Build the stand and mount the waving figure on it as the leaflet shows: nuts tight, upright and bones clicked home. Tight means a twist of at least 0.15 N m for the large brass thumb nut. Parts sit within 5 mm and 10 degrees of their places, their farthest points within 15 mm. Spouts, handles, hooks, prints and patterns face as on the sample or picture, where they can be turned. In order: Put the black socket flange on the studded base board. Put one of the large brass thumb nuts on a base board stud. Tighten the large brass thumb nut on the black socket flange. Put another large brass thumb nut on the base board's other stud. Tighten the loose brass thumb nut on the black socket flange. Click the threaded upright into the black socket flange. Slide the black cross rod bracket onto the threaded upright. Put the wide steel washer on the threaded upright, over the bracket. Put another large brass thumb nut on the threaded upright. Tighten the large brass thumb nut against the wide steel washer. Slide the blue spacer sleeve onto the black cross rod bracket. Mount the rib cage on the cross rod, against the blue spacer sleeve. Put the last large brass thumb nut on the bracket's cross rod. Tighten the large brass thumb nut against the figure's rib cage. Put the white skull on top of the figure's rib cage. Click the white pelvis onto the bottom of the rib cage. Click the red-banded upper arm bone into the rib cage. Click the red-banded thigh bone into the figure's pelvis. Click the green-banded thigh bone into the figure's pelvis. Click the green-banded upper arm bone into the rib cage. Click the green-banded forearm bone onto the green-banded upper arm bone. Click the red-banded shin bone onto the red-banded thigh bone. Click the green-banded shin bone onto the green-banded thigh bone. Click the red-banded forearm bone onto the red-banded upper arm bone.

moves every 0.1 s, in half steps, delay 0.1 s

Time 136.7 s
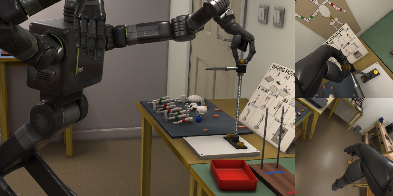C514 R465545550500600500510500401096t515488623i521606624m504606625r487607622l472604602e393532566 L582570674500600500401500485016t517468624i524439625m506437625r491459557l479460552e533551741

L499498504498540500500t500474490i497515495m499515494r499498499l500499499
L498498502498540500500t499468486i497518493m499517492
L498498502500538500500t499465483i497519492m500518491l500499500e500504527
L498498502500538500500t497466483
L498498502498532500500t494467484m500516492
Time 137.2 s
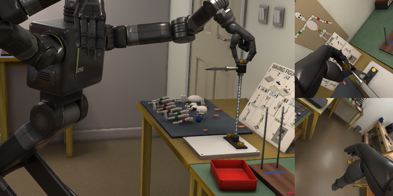C514 R465545550500600500510500401096t515488623i521606624m504606625r487607622l472604602e393533566 L582571674500600501402500520013t523467624i524439625m506439624r490457556l478458551e533553748

Lt492468485i496518493
Lt491469485m500514493
Lt490471486i497516493
Lt490472487i498517494
L498498502500510500500t489472487i497516494
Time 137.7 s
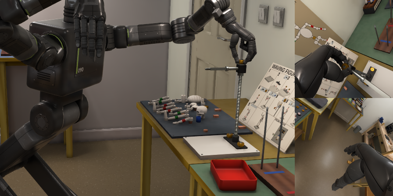C514 R465545550500600500510500401096t515488623i521606624m504606625r487607622l472604602e393533566 L582570674500600500405500530012t522467623i524439625m504439624r490457556l478458551e533554750

L498498502500524500500i496515495m501514494
L498498502500536500500t490473488m501513494
L500498502500540500500t489473488
L500498502500532500500t488474488i497515494m501512494
Lt487475489
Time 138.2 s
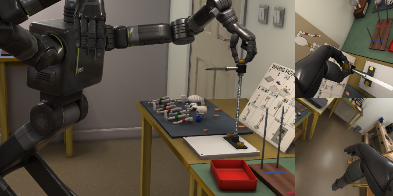C514 R465545550500600500510500401096t515488623i521606624m504606625r487607622l472604602e393533566 L582570674500600500414500551014t521467624i524438626m505439625r490457556l478458551e533556752

L499498504500506500500t487475489i498513495
Lt489473488m500514494
Lt489472487
Lt494485495i499506498m500508497
Lt500501500i499500500m499500500
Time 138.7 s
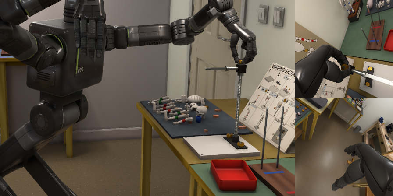C514 R465545550500600500510500401096t515488623i521606624m504606625r487607622l472604602e393532566 L582570674500600500417500556014t519468624i524441625m507437625r490457556l478458551e533556753

Li500499500m499499500
Lt499502500i500499500m500499500
Lt498502500i500499500m500498500
Lt498502500i499498500m500497500
Lt497507500i499492500m500493500r500502503l501502502
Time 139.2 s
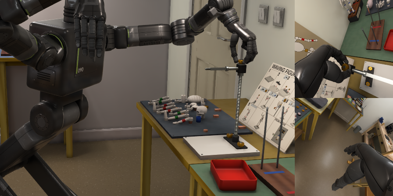C514 R465545550500600500510500401096t515488623i521606624m504606625r487607622l472604602e393533566 L582570674500600500417500556020t520471624i524437625m506435625r490457556l478458551e533556753

Lt497506500i500491499m500495500r501503504l500501503
Lt497504500r500502506l501502506
Li501498500
Li500501501r500500502l500500502
Lr500500502l500500502
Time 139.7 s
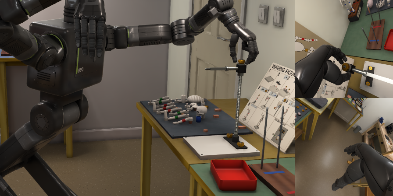C514 R465545550500600500510500401096t515488623i521606624m504606625r487607622l472604602e393533566 L582570674500600500417500555033t516477624i524429625m506429625r490460563l479461557e533556753

Lr500500502
Lr500500502
Lr500500502l500500501
L498488502
L498470502
L507462521498502498500t500499500i500501500m500501500
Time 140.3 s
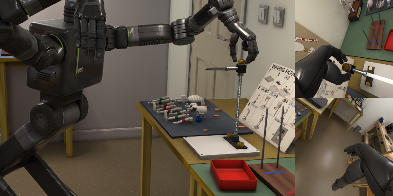C514 R465545550500600500510500401096t515488623i521606624m504606625r487607622l472604602e393533566 L582568674500600500417500556032t516477624i523430626m506429625r490460566l478461559e533555752

L522472553495508497500t500494499i500504499m500503499r500500499l501500499e494492536
L525504587495512497500t500499500i500501500m500501500r500500501l501500500
L513540604495516497500i500499500r500500501
L492572604498520500500t499502501l500500501
L474584596500520502500
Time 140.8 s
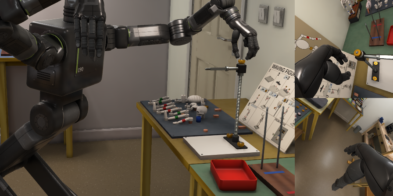C514 R465545550500600500510500401096t515488623i521606624m504606625r487607622l472604602e393532566 L586573694502600497424503565030t515476624i523431625m506431625r490460566l479461559e529561770

L462590586500520502500
L456592581500520502500
L454594580503518503500e440524591
L452594578503518503500
L450596579500518502500
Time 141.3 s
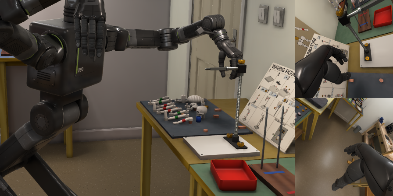C514 R465545550500600500510500401096t515488623i521606624m504606625r487607622l472604602e393533566 L575598716500600499436501577030t515476625i523430625m506431625r490460566l479461560e515570795

L449594577500518502500
L449594577500516502500
L447596575500516500500
L450592570500516500500
L454588563502516500500
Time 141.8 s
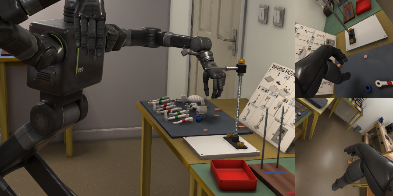C514 R465544550500600500510500401096t515488623i521606624m504606625r487607622l472604602e393533566 L562622735499600499448501586030t515476625i523430625m506431625r490460567l479461560e497568811

L462578551502514500500
L470568539502512500500
L480556529500508500500
L489544515500504500500
L495530505
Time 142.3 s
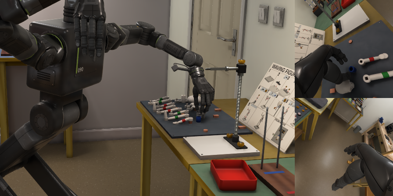C514 R465544550500600500510500401096t515488623i521606624m504606625r487607622l472604602e393533566 L555639745500600500456500590030t515476625i523430625m506431625r490460567l479461560e491566815

L498514500
hold
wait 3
L502498498
L501498496
hold
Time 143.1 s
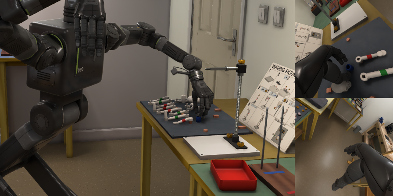C514 R465544550500600500510500401096t515488623i521606624m504606625r487607622l472604602e393532566 L555641745500600500456500590030t515476625i523430625m506431625r490460567l479461560e492567815

hold
hold
L498510498
L498522498t500499500
L498528498i500501500m500501500
L498526500
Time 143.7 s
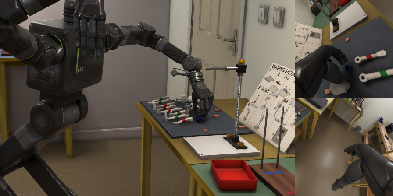C514 R465544550500600500510500401096t515488623i521606624m504606625r487607622l472604602e393533566 L555644744500600500456500590030t515475625i523430625m506431625r490460567l479461560e492568814

L498516500i500501500
hold
hold
Lt500497500i500503500m500502500
Lt500491500i500508500m500508500
Lt500496500i500504500m500503500
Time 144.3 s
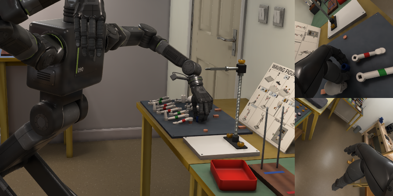C514 R465544550500600500510500401096t515488623i521606624m504606625r487607622l472604602e393532566 L554647744500600500456500590025t515473625i523433625m506433625r490460567l479461560e493569814

Lt500494498i500503499m500503499r500500499l500500499
Lt500498500i500502500m500502500l501500500
Lt500497500i500504500m500504500
Lt500502500i500499500m500499500l500500501
Lt501494498i500501499m500501499l500500499
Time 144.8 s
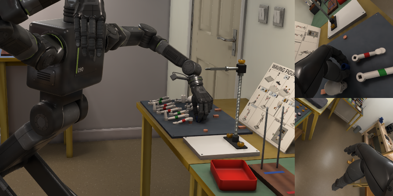C514 R465544550500600500510500401096t515488623i521606624m504606625r487607622l472604602e393532566 L554647744500600500456500590015t515469625i524439626m506438625r490460566l479461559e493569814

Lt501487496i499504498m500504498r500500497l500500497
Lt502484495i499508498m500507497
Lt501487496m500507497r500500497l501500497
Lt501487496i499509498m500508497r500500497l501499498
Ll501499498
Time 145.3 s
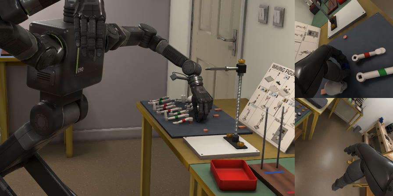C514 R465544550500600500510500401096t515488623i521606624m504606625r487607622l472604602e393532566 L554647744500600500456500590013t515466624i524438625m506438625r490460562l479461556e493569814

Lt501486495r500500497l500500498
Ll500500498
L500496500r500499497l500500498
L500480500
L501464494502498498500l500499498
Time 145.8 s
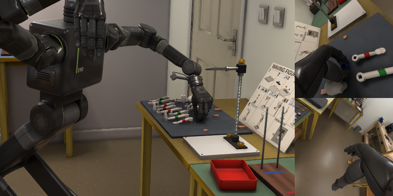C514 R465544550500600500510500401096t515488623i521606624m504606625r487607622l472604602e393533566 L555646744500600500456500590012t515466624i524439625m506438625r490460558l479460553e492568814

L504454472503496487500
L509456449505494476500r500499499
L512456424505492468500
L514456407504492464500
L515458399504492460500t502486495r499499499l500499500
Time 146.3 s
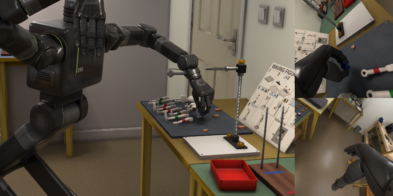C514 R465544550500600500510500401096t515488623i521606624m504606625r487607622l472604602e393532566 L557635730520598504452506588012t515466624i524439625m506438625r490459557l478459551e495570812

L514460397503490458500e552544458
L511460393502488454500
L508458396500488453500
L502460399498488453500
L497458402498488453500
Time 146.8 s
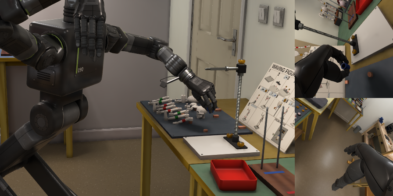C514 R465544550500600500510500401096t515488623i521606624m504606625r487607622l472604602e393532566 L561625706552585508450522584012t515466623i524439625m506439625r490458556l478458551e507581801

L490456406498488451500
L478452411498488451500
L468448419498488451500e528562394
L459442425498488451500e522552395
L450436433496490452500e515544399
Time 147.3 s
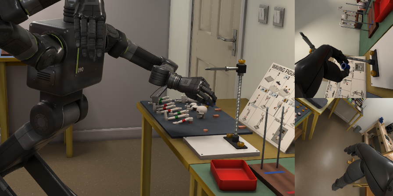C514 R465544550500600500510500401096t515488623i521606624m504606625r487607622l472604602e393532566 L555610680583553514457547577012t515466623i524439625m506439625r490458556l478458551e518603770

L444434443496492452500e510536406
L442428449496492454500e507524410
L443424455494492454500e508512414
L453424465495494458500
L465430473496494462500
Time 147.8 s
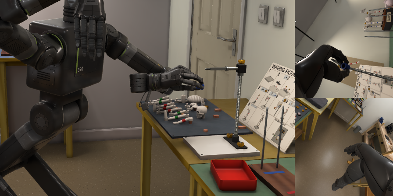C514 R465545550500600500510500401096t515488623i521606624m504606625r487607622l472604602e393532566 L542591667597517519474565572012t515466623i524439625m506439625r490458556l478458551e520609748

L479436480495494466500
L491448488494494473500
L507466496496496482500
L521482504e511484506
L520494506499500496500
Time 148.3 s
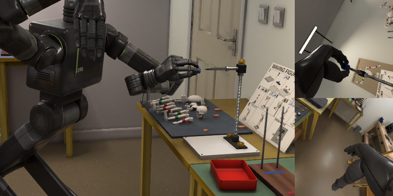C514 R465545550500600500510500401096t515488623i521606624m504606625r487607622l472604602e393532566 L541579664597499523485571568012t515466623i524439625m506439625r490458556l478458551e522606742

hold
hold
L498498502
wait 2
L499498506
hold
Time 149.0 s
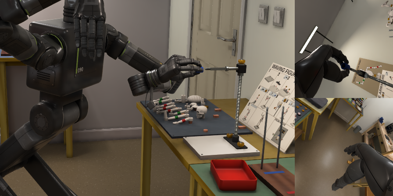C514 R465545550500600500510500401096t515488623i521606624m504606625r487607622l472604602e393532566 L542579664597498522486572568012t515466623i524439625m506439625r490458556l478458551e522605743

hold
hold
L501498504
L505498505500504498500
L508498507500506498500
L510498506t502486496i498509497r500499499
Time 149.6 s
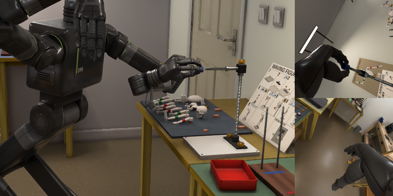C514 R465545550500600500510500401096t515488623i521606624m504606625r487607622l472604602e393532566 L543579665598497521488572569012t515466623i524439625m506439625r490458556l478458551e522605745

L510498506
L511498506
L511498506
L511498506
L511498506
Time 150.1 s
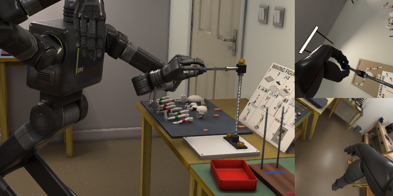C514 R465545550500600500510500401096t515488623i521606624m504606625r487607622l472604602e393532566 L546579666598497520488572569013t515467624i524439625m506439625r490457556l478458551e523604747

L511498504
L511498504
L510498506
L510498506
L511498506t502485495m500506498
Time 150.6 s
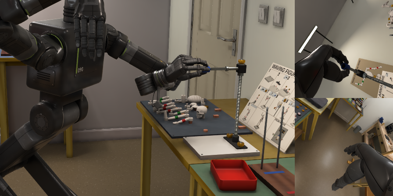C514 R465545550500600500510500401096t515488623i521606624m504606625r487607622l472604602e393532566 L549579667598497520488572569013t515467624i524439625m506439625r490457556l478458551e523603749

L511498506
L511498506
L511498506
L512498508
L512498508
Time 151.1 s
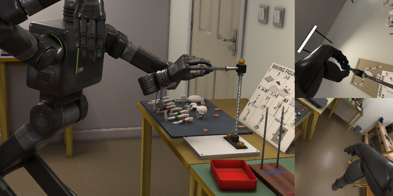C514 R465545550500600500510500401096t515488623i521606624m504606625r487607622l472604602e393532566 L552579667598497520488572569013t515466624i524439625m507439625r490457556l478458551e523602751

L511498506e503490505
L511500506e505490503
L511500506
L511498504
L511498506
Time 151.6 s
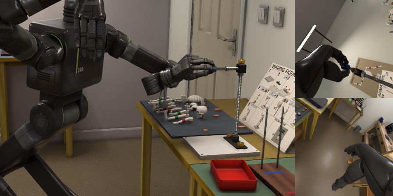C514 R465545550500600500510500401096t515488623i521606624m504606625r487607622l472604602e393532566 L555579668598497520488572569013t515466624i524439625m507438625r490457556l478458551e524601752

L511498506
L510498506
L510498506
L511498506
L511498506
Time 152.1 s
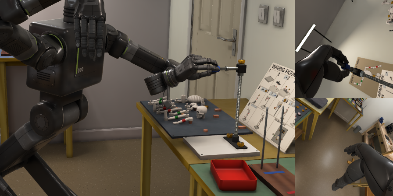C514 R465545550500600500510500401096t515488623i521606624m504606625r487607622l472604602e393532566 L558579669598497520488572569013t515466624i524439625m507439625r490457556l478458551e524600754

L511498506
L511498506
L511498506
L510498506
L510498506
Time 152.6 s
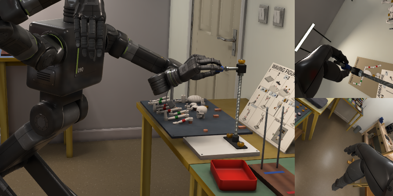C514 R465545550500600500510500401096t515488623i521606624m504606625r487607622l472604602e393532566 L561579670598497520488572569013t515466624i524439625m507439625r490457556l478458551e524599755

L511498506
L511498506
L511498506
L511498506
L510498506
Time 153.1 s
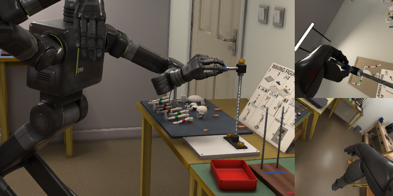C514 R465545550500600500510500401096t515488623i521606624m504606625r487607622l472604602e393532566 L564579670598497520488572569012t515466624i524439625m507439625r490457556l478458551e524599756

L498498502
hold
hold
hold
hold
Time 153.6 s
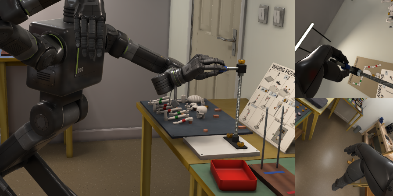C514 R465545550500600500510500401096t515488623i521606624m504606625r487607622l472604602e393532566 L564579670598497520488572569012t516466624i524439625m507439625r490457556l478458551e524599756

hold
Lt501492498i499505499m499504499
Lt500499500i500501500m500501500
Lt500501500i500499500m500499500
L501498504t500501500i500498500m501498500
Lt500502500i500498500m500498500
Lt500502500i500497500m500497500
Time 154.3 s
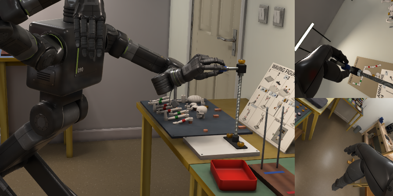C514 R465545550500600500510500401096t515488623i521606624m504606625r487607622l472604602e393532566 L564579670598497520488572569017t515469624i524437626m507437625r490457556l478458551e524599756

Lt500503500m500497500
Li500498500r500501502l500501501
Lt500502500m500499500r500503503l501502505
Li500499500r500502506l500501503
L490498500t500504500i500497500m500497500r500501504l501502505
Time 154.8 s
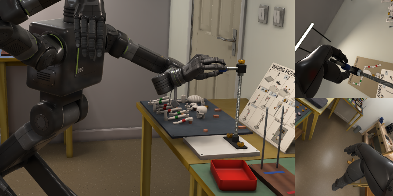C514 R465545550500600500510500401096t515488623i521606624m504606625r487607622l472604602e393533566 L564579670598497520488572569023t515472624i524434626m507434625r490459558l478460554e524599756

L473500498l501501504
L449500493r500500502l501501504
L426502488r500500502l500500502
L426516488506502507500r500500502e491522469
L453550492517506521500r500500502l500500501e492516492
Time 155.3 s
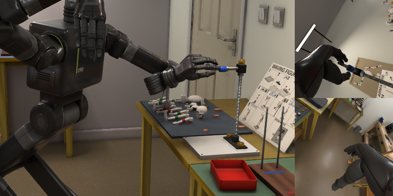C514 R465545550500600500510500401096t515488623i521606624m504606625r487607622l472604602e393532566 L552579668598497519488571569029t515475624i524431626m507431625r490460563l478461559e523603751

L489574506524510534500t500505500i500495500m500495500r500500502e491508526
L517586531525510540500t500510500i500489499m499490499r500500502e491498559
L536578553522510542500t500515500i500485500m499486500e492480584
L548568571520508543500t500517500i500483500m500484500e491464600
L551556583516508544500t500516500i500485500m500486500e485448610
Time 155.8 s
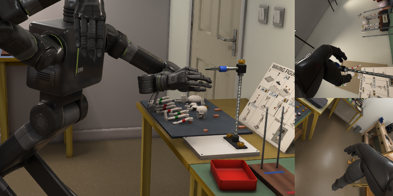C514 R465545550500600500510500401096t515488623i521606624m504606625r487607622l472604602e393532566 L553599674596525514475550583055t515487624i524418626m506418625r490460566l478461560e521601767

L551544593514508544500
L547534600514508544500
L542528609512506545500
L533524614511506543500m500499500
L526522619511506541500
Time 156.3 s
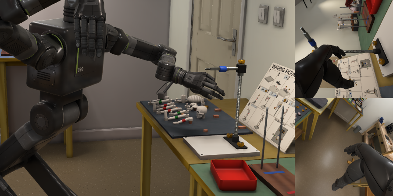C514 R465545550500600500510500401096t515488623i521606624m504606625r487607622l472604602e393532566 L565611699581557513466527590080t515501624i524406625m506406625r490460566l478461560e511582796

L518518621509506539500
L513516624507506539500
L507516625506506538500
L503518626506506536500
L499518627503504532500
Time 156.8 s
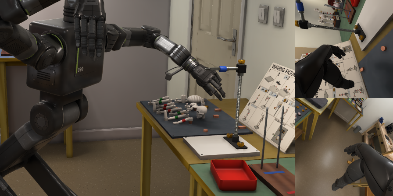C514 R465544550500600500510500401096t515488623i521606624m504606625r487607622l472604602e393532566 L568617731558580515465508593080t515501624i524406625m506406625r490460566l478461560e492565814

L497516626501504531500
L493518626501506531500
L491518625500506529500e455484518
L489518625500506527500
L489518625497508525500
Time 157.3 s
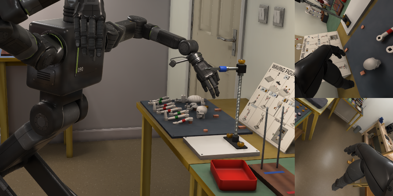C514 R465544550500600500510500401096t515488623i521606624m504606625r487607622l472604602e393533566 L567622764536592514468498595080t515501624i524406625m506406625r490460566l478461560e479559820

L485520626495508526500
L485520626495508524500
L482520625495508522500
L482520625494508520500
L480522621492508520500
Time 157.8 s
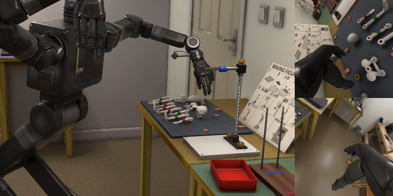C514 R465544550500600500510500401096t515488623i521606624m504606625r487607622l472604602e393533566 L562628798517598508475497597080t515501624i524406625m506406625r490460566l478461560e478559820

L479522611494508520500
L482520596494506518500
L483520582495504515500
L487520560496504511500
L491522535
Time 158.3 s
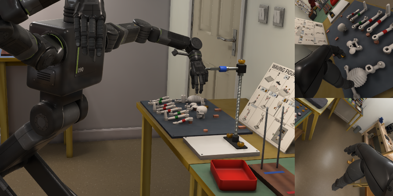C514 R465544551500600500510500401096t515488623i521606624m504606625r487607622l472604602e393533566 L557634823503600500481501598080t515501624i524406625m506406625r490460566l478461560e491566815

L497520515
L499510504502500502500
hold
L500498498
hold
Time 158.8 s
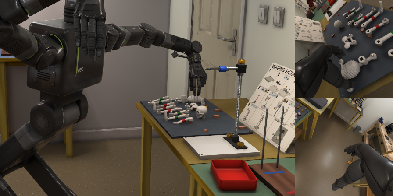C514 R465544550500600500510500401096t515488623i521606624m504606625r487607622l472604602e393533566 L556637826500600500482500598080t515501624i524406625m506406625r490460566l478461560e493568814

hold
hold
L501498496
L501498494
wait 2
L500498498
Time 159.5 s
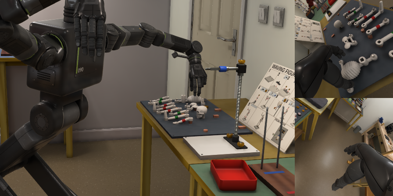C514 R465544550500600500510500401096t515488623i521606624m504606625r487607622l472604602e393533566 L556637826500600500482500598080t515501624i524406625m506406625r490460566l478461560e493568814

L500510498
L498522498
L498534498
L500536498t500499500
L500532498t500494500i499503500m500503500r500500499l501500499
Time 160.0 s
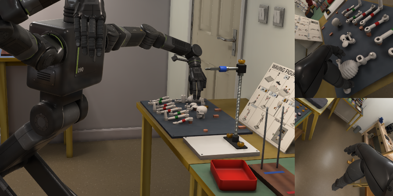C514 R465544550500600500510500401096t515488623i521606624m504606625r487607622l472604602e393533566 L556644826500600500482500598080t515501624i524406625m506406625r490460566l478461560e495570812

L500524498t500498500i500501500m500502500r500500501l501500500
L500512500i500501500m500501500r500500501
L500504498t500502500
hold
Lt500496500i500503500m500503500r500500499
